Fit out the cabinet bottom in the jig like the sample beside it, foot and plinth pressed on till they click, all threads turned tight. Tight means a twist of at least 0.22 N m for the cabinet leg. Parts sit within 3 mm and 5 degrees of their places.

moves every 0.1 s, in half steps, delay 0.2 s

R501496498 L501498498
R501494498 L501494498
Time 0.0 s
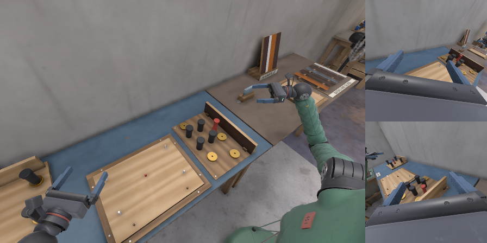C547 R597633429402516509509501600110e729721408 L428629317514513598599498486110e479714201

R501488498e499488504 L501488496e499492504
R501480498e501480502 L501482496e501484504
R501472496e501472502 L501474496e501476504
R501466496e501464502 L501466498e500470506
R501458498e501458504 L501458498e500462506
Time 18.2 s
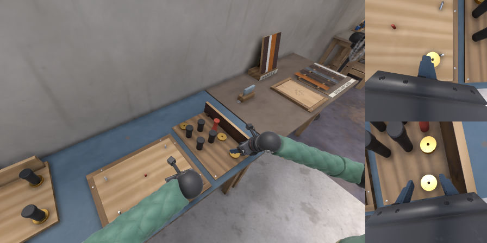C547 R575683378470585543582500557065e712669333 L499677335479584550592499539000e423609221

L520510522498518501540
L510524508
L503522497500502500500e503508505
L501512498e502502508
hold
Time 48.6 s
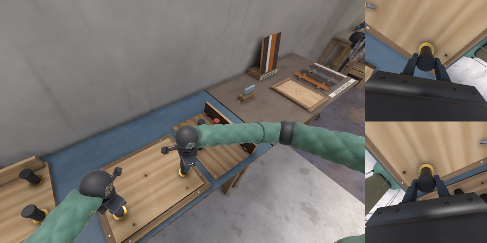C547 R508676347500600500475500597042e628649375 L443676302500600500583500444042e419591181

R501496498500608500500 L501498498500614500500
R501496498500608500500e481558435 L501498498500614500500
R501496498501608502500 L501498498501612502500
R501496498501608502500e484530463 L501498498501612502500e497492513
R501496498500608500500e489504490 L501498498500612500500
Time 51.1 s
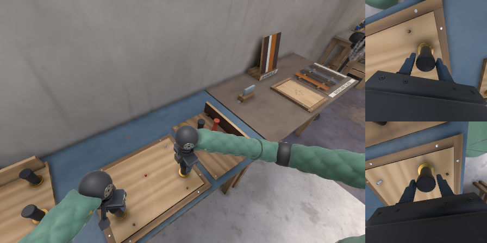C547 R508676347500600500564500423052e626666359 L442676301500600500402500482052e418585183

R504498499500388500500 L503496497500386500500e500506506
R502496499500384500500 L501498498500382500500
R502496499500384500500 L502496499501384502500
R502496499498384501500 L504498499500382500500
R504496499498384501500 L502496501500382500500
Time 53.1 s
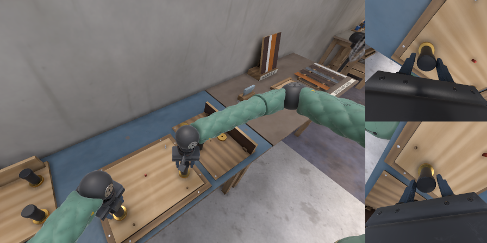C547 R508676347500600500401500485052e625610396 L443676301500600500532500595052e420595180

R502496499500446500500 L502498499500446500500
R504498499
L502496499500498500500
hold
hold
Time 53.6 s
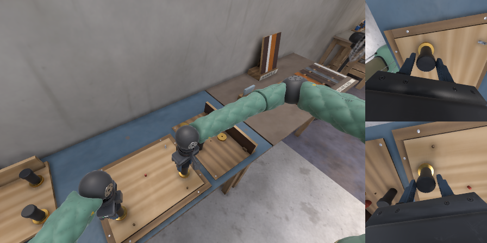C547 R508676347500600500423500436052e623603398 L442676301500600500477500597052e420597179

R502496499500500500483 L504496499500500500483
hold
hold
hold
R502498499500518500500 L502496499501518502500
R502498499500560500500 L502496499501562502500
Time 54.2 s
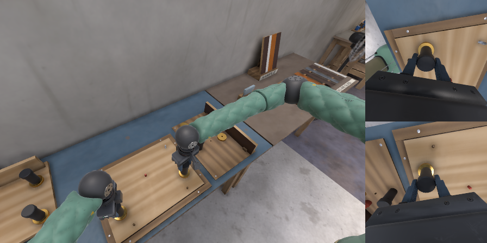C547 R508676347500600500423500436042e623603398 L442676301500600500477500597042e420596179

R502498499500598500500 L502496499500598500500e495492514
R502498499500616500500 L504496499500614500500
R502498499500616500500 L504496499500616500500
R504498499500618500500 L504496499500618500500
R504498499500616500500 L503496497500614500500
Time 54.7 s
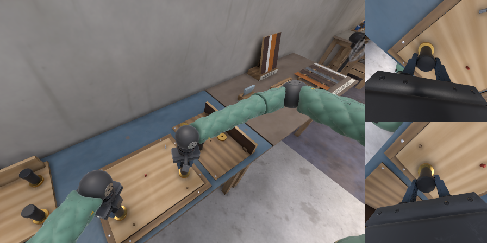C547 R508676347500600500401500489042e624609396 L443676301500600500535500594042e420595180

R502498499500618500500 L501496498500618500500e495490514
R502498499500616500500e500554477 L501496498500618500500
R502498499501616502500 L501496498500616500500
R504498499501618502500 L501496498500616500500
R504498499500614500500 L501496498500614500500
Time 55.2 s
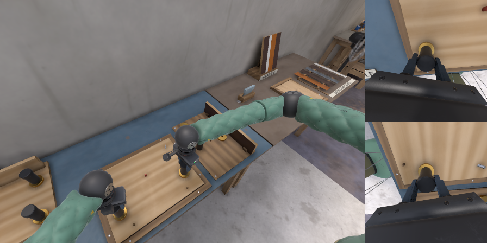C547 R508676347500600500441500581042e626620392 L443676302500600500599500515042e419592181

R504498499500616500500 L501496498500616500500
R503498497500618500500 L501496498500618500500e497494511
R503498497500616500500 L501496498500616500500
R503498497500614500500e494558462 L501496498500616500500
R504498499500616500500 L499496498501616502500
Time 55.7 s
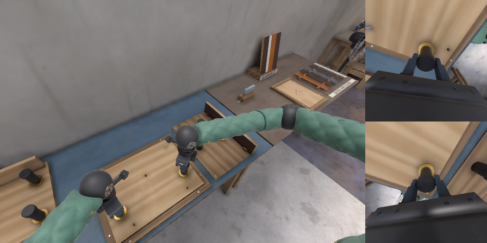C547 R508676347500600500542500591042e628633386 L443677302500600500562500422042e419590181

R501498498500614500500 L499496498501614502500e496490516
R501498498500618500500 L499496498501618502500
R503498497500618500500 L500496500501618502500
R504498499500618500500 L502496499500618500500
R503498497500614500500e486564440 L502496499500614500500
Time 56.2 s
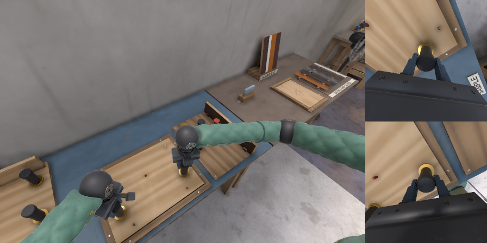C547 R508676347500600500600500509042e628648376 L443677301500600500463500407042e418588182

R501498498498616501500 L502496499500616500500
R501498498498614501500 L502496499500614500500e497494511
R501498498500598500500 L502496499500598500500
R503498497500558500500 L502496499500558500500
hold
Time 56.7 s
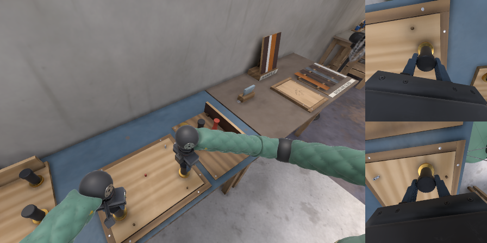C547 R508676347500600500557500418042e626664360 L443677301500600500401500485042e418586182

hold
R501498498500498500510 L502496499500500500510
hold
hold
R502496499
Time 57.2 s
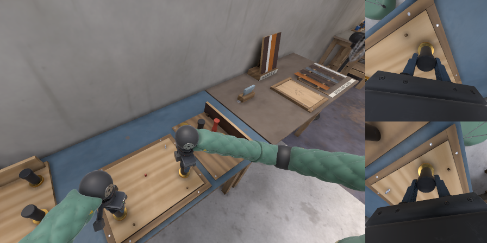C547 R508676347500600500534500406042e625668356 L443677301500600500401500511042e418586183

R502496499501496502500 L502496499500496500500
R502496499501462502500 L502496499500462500500
R504496499500418500500 L504498499500418500500
R504496501500392500500 L504498499500390500500e500508508
R504498499500388500500 L504496501500386500500
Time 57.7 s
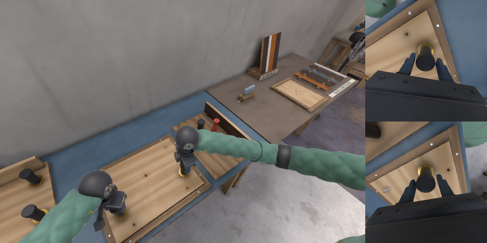C547 R508677347500600500544500410052e626666358 L442676301500600500400500501052e418586183

R502498499500386500500e498442554 L502494499501384502500
R502496499498388501500 L501496498500386500500
R504496499498386499500 L501498498500384500500
R502496499500388500500 L502496499500386500500e501510510
R502496499500388500500 L504498499500386500500
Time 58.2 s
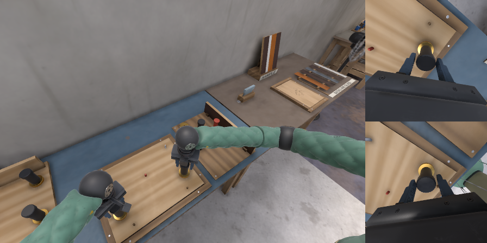C547 R508677347500600500599500490052e628651373 L442677301500600500447500415052e418588182

R504496499500386500500 L504496501500384500500
R504496499498386501500 L504498499500384500500
R502496499498386501500 L502496499501384502500e500510508
R502496499500384500500 L502496499501382502500
R502496499500388500500 L504496499500386500500
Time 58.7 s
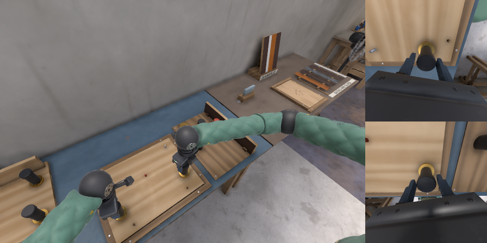C547 R508677347500600500560499580052e628635384 L443677301500600500547500412052e419590181

R502496499498386501500e489460520 L504498499500384500500
R502496499498384501500 L502496499500384500500
R504498499500384500500 L502496499500382500500e500510508
R504496499500388500500 L502496499500384500500
R504498499500388500500 L504496499500386500500
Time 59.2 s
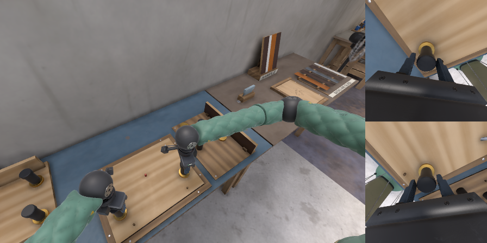C547 R508677347500600500461500592052e627623391 L443677301500600500600500497052e419593180

R502496499500384500500 L504496499500384500500
R502496499500388500500 L504496499501386502500e502514508
R502496499498386501500 L502498499501384502500
R504498499498386501500 L502498499500384500500
R502496499500388500500 L502496499500386500500e501512510
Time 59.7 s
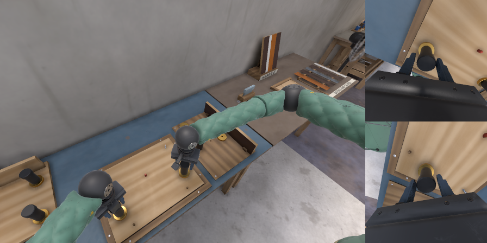C547 R508676347500600501401500514052e624611396 L443677301500600500552500585052e420595180

R502496499500422500500 L504496499500420500500
R504496499500468500500 L502496499500466500500
R504498499500494500500
hold
R502498499500500500483 L502496499500502500483
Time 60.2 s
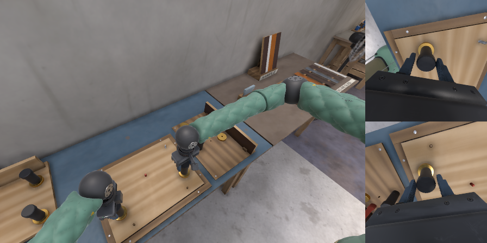C547 R508676347500600500419500442052e623603398 L442677301500600500478500597052e420596179

hold
R502496499
hold
R502496499500504500500 L504496499501502502500
R502496499500538500500 L504496499501538502500
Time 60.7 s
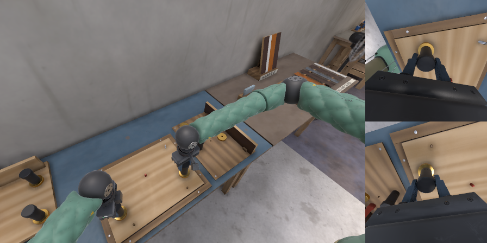C547 R508677347500600500419500442042e623603398 L442677301500600500478500598042e420596179

R502496499500580500500 L504496499500582500500
R502496499500606500500 L504496499500608500500
R502496499500616500500 L504496499500616500500e496492516
R502496499500616500500 L504496499500618500500
R504496499500614500500 L503496497500616500500
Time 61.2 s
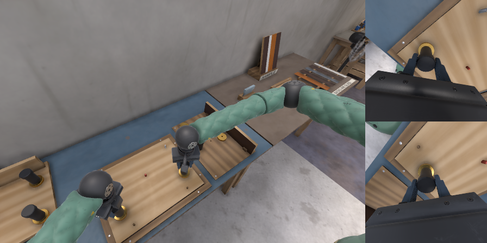C547 R508677347500600500400500496042e624608396 L442677302500600500536500593042e420595179

R504496499500612500500e501548481 L503496497500614500500
R504496499500614500500 L503496497500616500500
R504496499500616500500 L501496498500616500500
R504496499500612500500 L501496498500614500500e495490514
R504496499500614500500 L501496498500616500500
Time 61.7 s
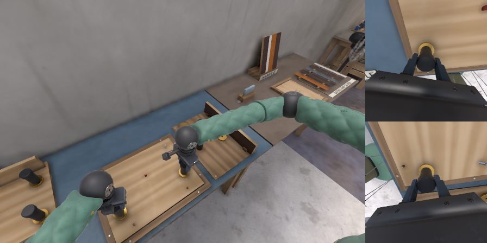C547 R508677347500600500446500584042e626619393 L443677302500600500599500515042e419593180

R504496499500612500500 L501496496500614500500
R504496499500616500500e500558469 L499496496500618500500
R504496499500616500500 L499496498499618502500
R504496499500616500500 L499496498499616502500
R504496499500614500500 L499496498501616502500e496492518
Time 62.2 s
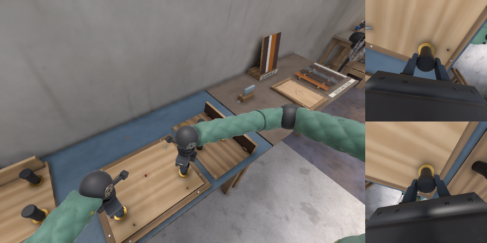C547 R508677347500600500544500590042e628632387 L443677301501600500562500421042e419590181

R503496497500614500500 L499496498500618500500
R503496497500612500500 L499496498500616500500
R503496497500614500500 L500496500501616502500
R501496498500616500500 L500496500501616502500
R501496498500614500500e487562443 L500496500501614502500e498494515
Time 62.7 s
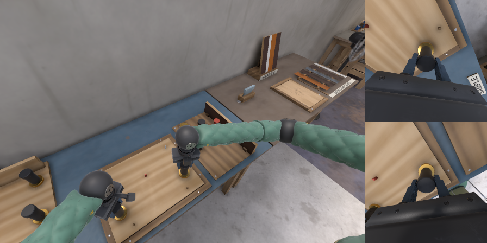C547 R508677347500600500600500507042e629646378 L443677301500600500462500408042e418588182

R501496498500616500500 L500496500500618500500
R501496498500612500500 L500496500500614500500
R501496498500612500500 L500496500500614500500
R501496498499578502500 L501496502500580500500
R501496498499534502500 L502496501500536500500
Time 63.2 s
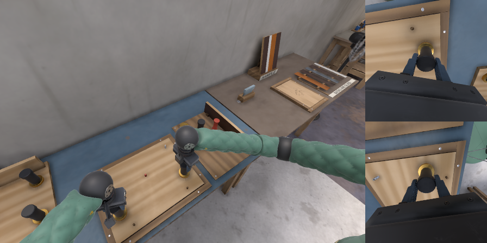C547 R508677347501600501558500419042e627661363 L443677301500600500401500485042e418586182

L502496501
R501496498500500500500
R501496498500500500510 L502496501500500500510
hold
hold
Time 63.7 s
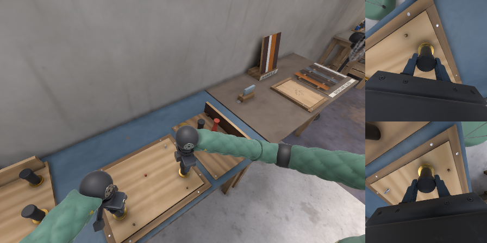C547 R508677347500600500536500407042e626667357 L443677301500600500401500511042e418586183

hold
R504498499500496500500 L504496499500496500500
R504498499500462500500 L503496497500460500500e498498509
R502496499500420500500 L503496497500416500500
R502494501500392500500 L502496499500390500500
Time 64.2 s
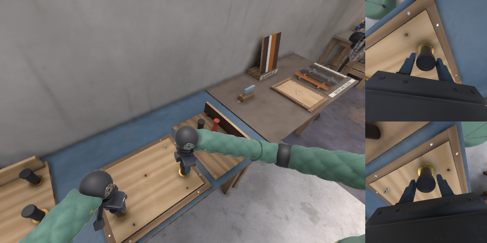C547 R508677347500600500539500408052e626667357 L443677301500600500400500508052e418586183

R502496499500386500500 L502498501500386500500
R504498499498386501500e499442552 L502498499501384502500
R502496499498384501500 L502496499501382502500
R504496499500388500500 L503496497500386500500
R502496499500386500500 L504496499502384499500e500506506
